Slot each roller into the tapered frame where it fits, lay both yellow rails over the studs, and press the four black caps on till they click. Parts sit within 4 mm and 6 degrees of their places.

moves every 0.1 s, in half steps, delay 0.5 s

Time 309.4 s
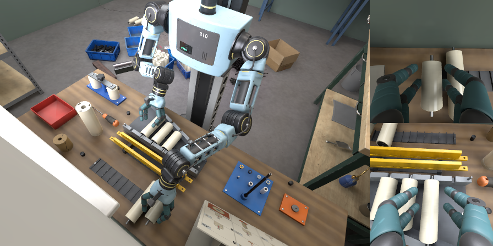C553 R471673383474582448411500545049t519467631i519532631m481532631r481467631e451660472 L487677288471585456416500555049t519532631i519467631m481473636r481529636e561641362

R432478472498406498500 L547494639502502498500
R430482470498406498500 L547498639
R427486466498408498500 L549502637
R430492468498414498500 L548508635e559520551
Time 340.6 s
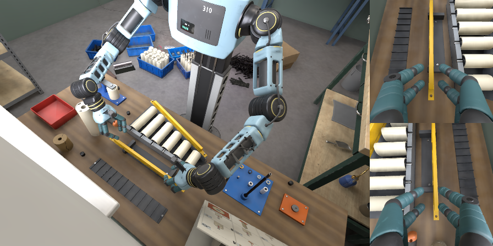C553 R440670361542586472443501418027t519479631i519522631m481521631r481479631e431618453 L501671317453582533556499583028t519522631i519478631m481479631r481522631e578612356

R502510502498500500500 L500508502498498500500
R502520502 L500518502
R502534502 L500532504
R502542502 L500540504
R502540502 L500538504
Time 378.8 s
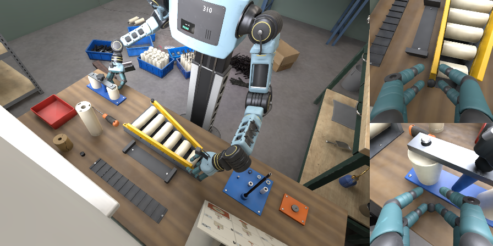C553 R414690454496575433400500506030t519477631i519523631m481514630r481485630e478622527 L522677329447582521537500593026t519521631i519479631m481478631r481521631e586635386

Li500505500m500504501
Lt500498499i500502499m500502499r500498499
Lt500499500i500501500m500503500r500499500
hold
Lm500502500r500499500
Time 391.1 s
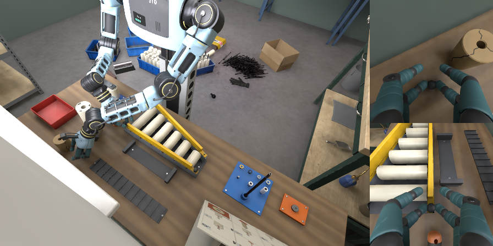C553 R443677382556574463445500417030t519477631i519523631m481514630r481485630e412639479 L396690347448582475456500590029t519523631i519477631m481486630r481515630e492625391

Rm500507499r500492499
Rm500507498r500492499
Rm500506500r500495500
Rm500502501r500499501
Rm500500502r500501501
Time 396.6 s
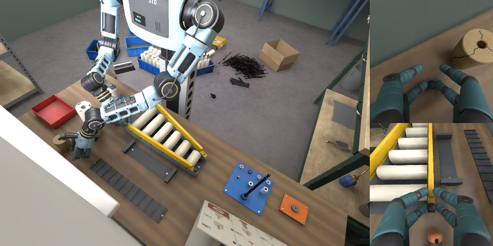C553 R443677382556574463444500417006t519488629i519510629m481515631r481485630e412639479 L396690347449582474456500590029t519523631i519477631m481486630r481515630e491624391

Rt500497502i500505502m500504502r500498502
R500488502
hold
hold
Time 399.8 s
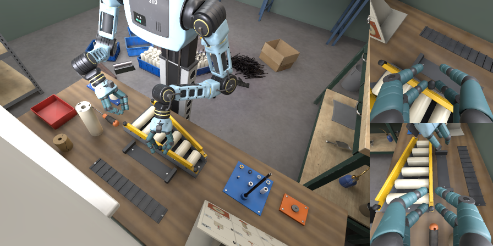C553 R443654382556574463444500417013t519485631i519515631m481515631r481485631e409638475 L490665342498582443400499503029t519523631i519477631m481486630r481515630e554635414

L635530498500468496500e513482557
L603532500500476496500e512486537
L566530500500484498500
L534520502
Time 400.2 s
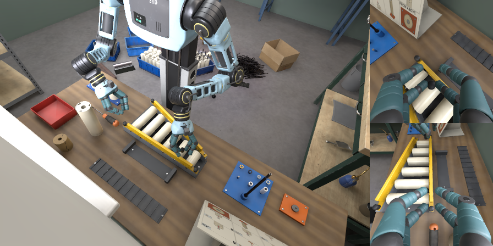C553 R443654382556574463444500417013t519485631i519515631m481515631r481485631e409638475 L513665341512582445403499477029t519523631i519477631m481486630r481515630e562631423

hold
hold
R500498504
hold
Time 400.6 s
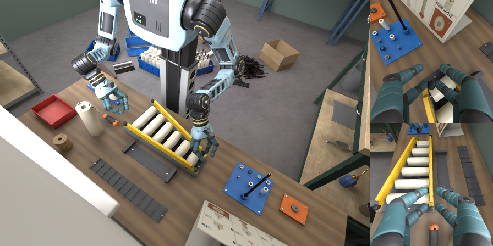C553 R443654382556574463444500417013t519485631i519515631m481515631r481485631e409638475 L534669340522582448408500460029t519523631i519477631m481486630r481515630e564629433

hold
hold
hold
hold
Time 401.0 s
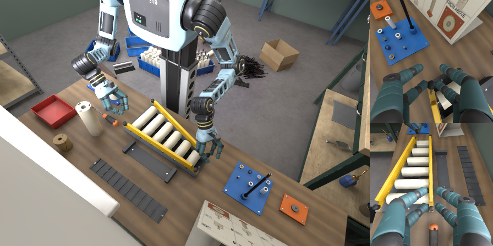C553 R443654382556574463444500417013t519485631i519515631m481515631r481485631e409638475 L539672340525582449410500457029t519523631i519477631m481486630r481515630e564628434

L498498502
R498498504
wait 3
R500500502 L495498513
L492498521e485504524
L489502527e478506533
L489506529e474506535
L490510521
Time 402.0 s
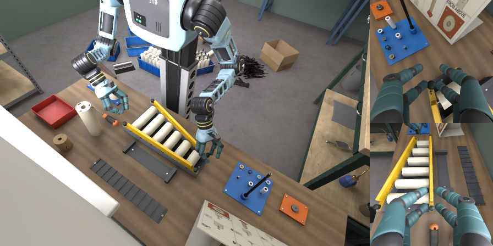C553 R443654382556574463444500417013t519485631i519515631m481515631r481485631e408638475 L538672340525582449410500457029t519523631i519477631m481486630r481515630e564628434

L493512513
L497516506
L500518504
L500520502
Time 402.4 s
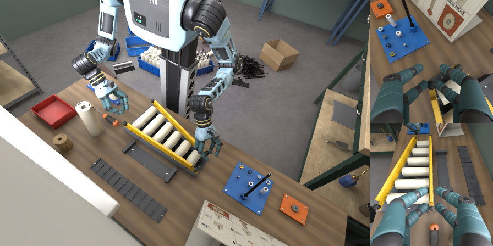C553 R443654382556574463444500417013t519485631i519515631m481515631r481485631e408638475 L537672343525582449410500457029t519523631i519477631m481486630r481515630e562629437

L500520502
hold
hold
hold
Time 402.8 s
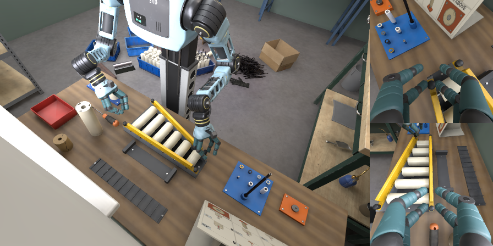C553 R443654382556574463444500417013t519485631i519515631m481515631r481485631e408638475 L536674345525582449410500457029t519523631i519477631m481486630r481515630e560629440

hold
Lt500498500i500502500m500495500r500506500
Lm500492499r500509500
Lm500493498r500508499
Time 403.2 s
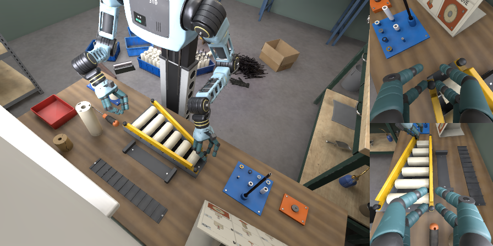C553 R443654382556574463444500417013t519485631i519515631m481515631r481485631e408638475 L536677345525582449410500457029t519523631i519477631m481486630r481515630e559630440

Lm500492500r500507500
Lm500497501r500501501
Lm500500502r500499501
hold
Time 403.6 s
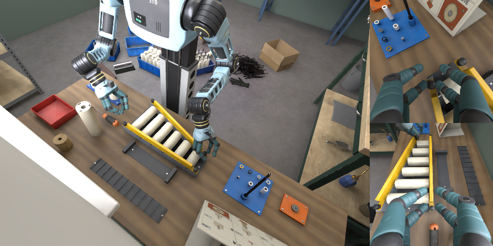C553 R443654382556574463444500417013t519485631i519515631m481515631r481485631e408638475 L536677345525582449410500457028t519522631i519478631m481484630r481517630e559630440

hold
Lr500499500
hold
hold
L500488504
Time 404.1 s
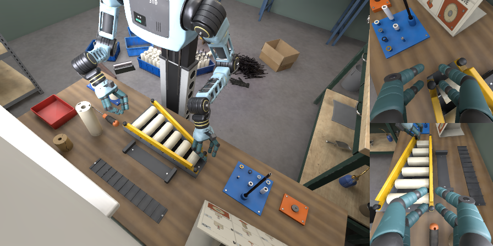C553 R443654382556574463444500417013t519485631i519515631m481515631r481485631e408638475 L536677345525582449410500457026t519521631i519479631m481477631r481523631e559630440

L498478504
L492472501
L483470496498498500500
L477478493
L475486491e491510479
L479498492
L485508494
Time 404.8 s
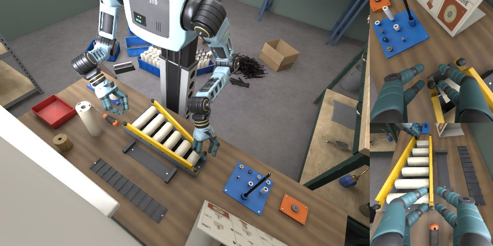C553 R443654382556574463444500417013t519485631i519515631m481515631r481485631e408638475 L536676345525582449410500457026t519521631i519479631m481479631r481522631e559629440

L494516497
L496520500
L498522502
L498528504
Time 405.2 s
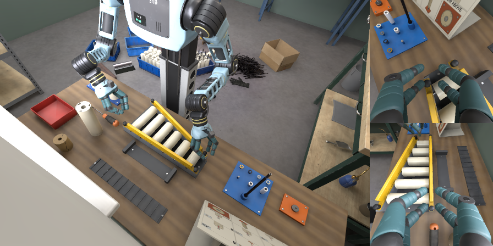C553 R443654382556574463444500417013t519485631i519515631m481515631r481485631e408638475 L533672344525582448410500456026t519521631i519479631m481479631r481522631e558631438

L500528502m500501502
Lm500502502
L498514502500500504500m500505502
L498502502m500507502
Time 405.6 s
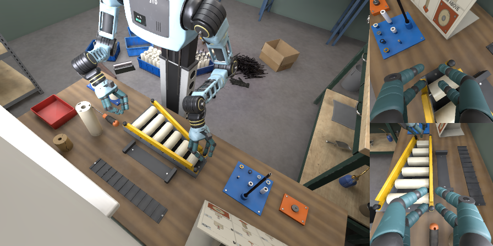C553 R443654382556574463444500417013t519485631i519515631m481515631r481485631e409638475 L532674343526582448410500456026t519521631i519479631m481479631r481522631e557632437

L500492502
L502488504m500505502
L511486507m500503501
L520488512m500498500e518486514
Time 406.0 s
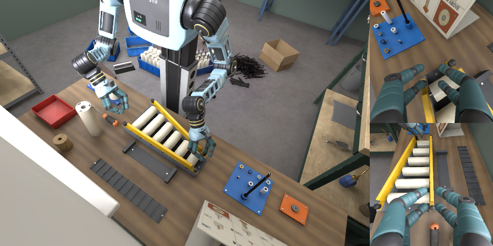C553 R443654383556574463444500417013t519485631i519515631m481515631r481485631e409638475 L532674343527581448410502456026t519521631i519479631m481479630r481522631e557632436

L526500515m500496499
L526514513m500496499
L517526510m500497499
L509530505
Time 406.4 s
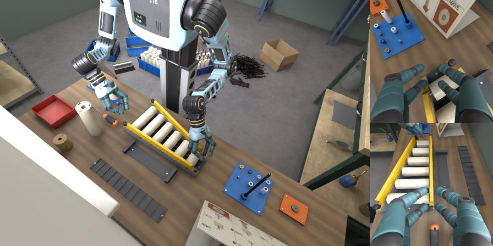C553 R443654382556574463444500417013t519485631i519515631m481515631r481485631e408638475 L532674343526582449410501457026t519521631i519479631m481483632r481522631e557632437

L502522504
hold
hold
hold
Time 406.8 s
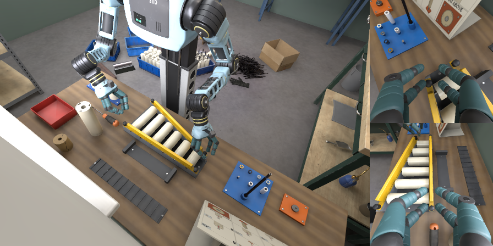C553 R443654382556574463444500417013t519485631i519515631m481515631r481485631e408638475 L535673345525582448410500456026t519521631i519479631m481481632r481522631e559630440

hold
Lt500494500i500505500m500506500r500496500
hold
Li500505500r500496501
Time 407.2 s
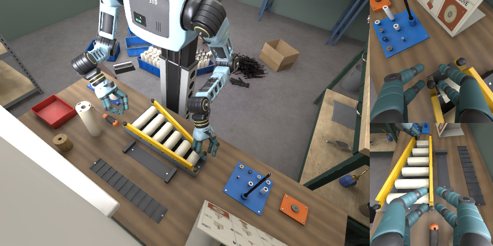C553 R443654382556574463444500417013t519485631i519515631m481515631r481485631e408638475 L536677345525582448410500456026t519521631i519479631m481479631r481522631e559630441

Li500502499m500502499r500499500
Li500502500m500501500r500497500
Li500501500
Lm500502500
hold
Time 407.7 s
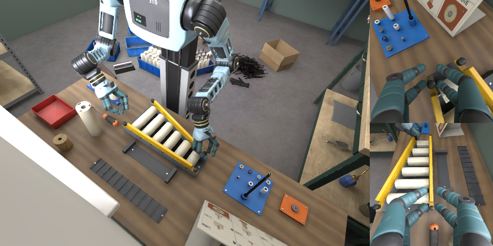C553 R443654382556574463444500417013t519485631i519515631m481515631r481485631e408638475 L536677345525582448410500456017t519516631i519483631m481483631r481519631e559630441

L500498502m500502499
L500494502
L500488502m500502499r500498500
L500482502
L500476502
L500472502e507496495
L500474502m500500501
Lm500499500r500501500
hold
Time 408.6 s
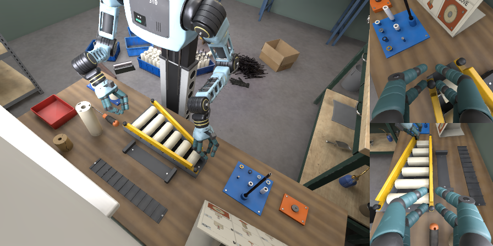C553 R443654382556574463444500417013t519485631i519515631m481515631r481485631e408638475 L536677345525582448410500456014t519515631i519485631m481484631r481516631e559630441

hold
hold
R503484508t500494500i500506500m500506500r500494500 L498490502t500506500i500494500m500494500r500506500
R505466511t500482500i500518500m500518500r500482500 L496478498t500518500i500483500m500483500r500517500
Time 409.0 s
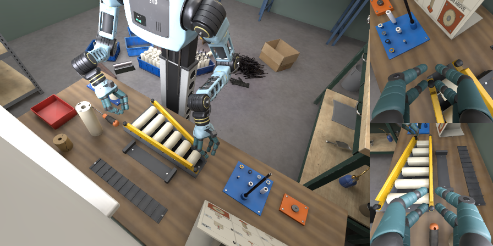C553 R443654382556574463444500417013t519485631i519515631m481515631r481485631e408638475 L536673345525582448410500456014t519515631i519485631m481486631r481514631e560629440

R513434521 L488450481i500483500m500483500r500517500
R518406530i500513500 L476426465e489524439
R522386536 L463412446e481532410
R525384537 L458412439e473532392
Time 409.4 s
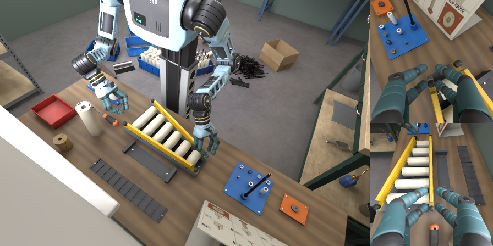C553 R443654382556574463444500417014t519485631i519515631m481515631r481485631e409638475 L536672345525582448410500456014t519515631i519485631m481485631r481516631e560629440

R522410532 L463434446e473524409
R517442526 L475462463e480514438
R510470517 L486484482
R505486511
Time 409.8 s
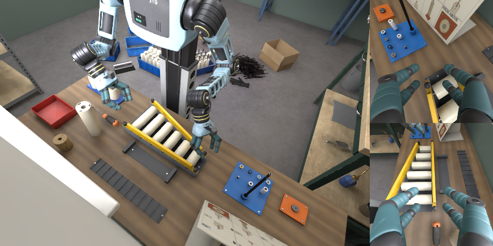C553 R445644385555574462444500417048t519468631i519531631m481532631r481469631e408638474 L534664342525582448410500456048t519532631i519468631m481468631r481532631e559631437

hold
hold
hold
hold
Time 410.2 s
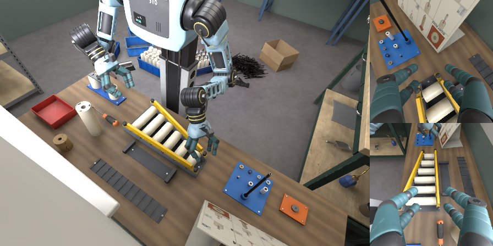C553 R448630390555574463444500417050t519467631i519533631m481533631r481467631e408637470 L528655333525582448410500456050t519533631i519467631m481467631r481533631e555635422

hold
L500498502
hold
hold
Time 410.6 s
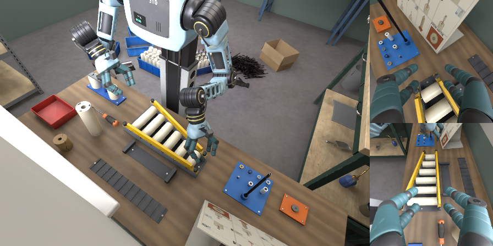C553 R449629390556574463444500417050t519467631i519533631m481533631r481467631e408637469 L528654333525582448410500456050t519533631i519467631m481467631r481533631e555635421

hold
hold
hold
hold
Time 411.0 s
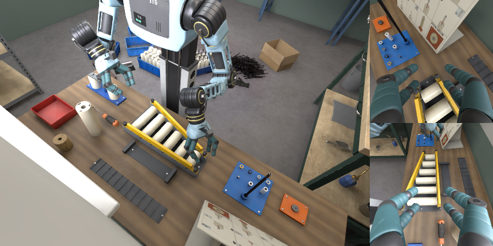C553 R449629390556574463444500417050t519467631i519533631m481533631r481467631e408637469 L528654333525582448410500456050t519533631i519467631m481467631r481533631e555635421

hold
hold
hold
hold
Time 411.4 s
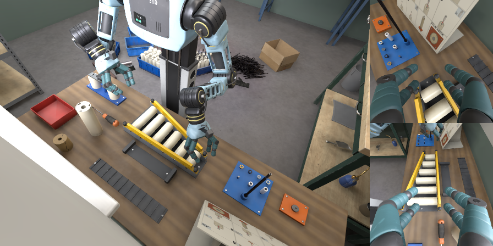C553 R449629390556574463444500417050t519467631i519533631m481533631r481467631e408637469 L528654333525582448410500456050t519533631i519467631m481467631r481533631e555635421

done
